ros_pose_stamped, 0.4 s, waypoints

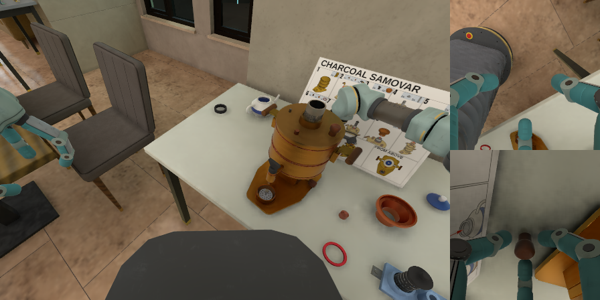R 600 -314 24, 11 22 -97, -64 76 10, 35, tips 0 -26 146, 22 13 146, -22 13 147. L 314 307 310, 0 0 -100, 70 72 0, 68, tips 0 42 146, 36 -21 146, -36 -21 147. Base. Camera 105 -2 571, 67 -1 -74, -2 -100 0
right_pose: {position: {x: 0.5999, y: -0.3135, z: 0.0240}, orientation: {x: -0.334, y: 0.934, z: 0.087, w: 0.090}}
right_gripper: {position: 0.0348}
right_thumb: {thumb_x: 0.0000, thumb_y: -0.0256, thumb_z: 0.1464}
right_index: {index_x: 0.0218, index_y: 0.0127, index_z: 0.1465}
right_middle: {middle_x: -0.0219, middle_y: 0.0128, middle_z: 0.1466}
left_pose: {position: {x: 0.3143, y: 0.3073, z: 0.3096}, orientation: {x: 0.377, y: 0.926, z: 0.001, w: 0.001}}
left_gripper: {position: 0.0676}
left_thumb: {thumb_x: 0.0000, thumb_y: 0.0416, thumb_z: 0.1460}
left_index: {index_x: 0.0363, index_y: -0.0211, index_z: 0.1462}
left_middle: {middle_x: -0.0362, middle_y: -0.0208, middle_z: 0.1465}
base: {forward: 0.0000, left: 0.0000, turn_left: 0.000}

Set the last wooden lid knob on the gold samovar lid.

right_pose: {position: {x: 0.5997, y: -0.3129, z: 0.0236}, orientation: {x: -0.333, y: 0.935, z: 0.081, w: 0.091}}
right_gripper: {position: 0.0218}
right_thumb: {thumb_x: 0.0000, thumb_y: -0.0176, thumb_z: 0.1464}
right_index: {index_x: 0.0159, index_y: 0.0095, index_z: 0.1465}
right_middle: {middle_x: -0.0159, middle_y: 0.0085, middle_z: 0.1466}
left_pose: {position: {x: 0.3143, y: 0.3077, z: 0.3095}, orientation: {x: 0.377, y: 0.926, z: 0.001, w: 0.001}}
left_gripper: {position: 0.0682}
left_thumb: {thumb_x: 0.0000, thumb_y: 0.0414, thumb_z: 0.1460}
left_index: {index_x: 0.0367, index_y: -0.0212, index_z: 0.1463}
left_middle: {middle_x: -0.0368, middle_y: -0.0209, middle_z: 0.1466}
base: {forward: 0.0000, left: 0.0001, turn_left: 0.000}
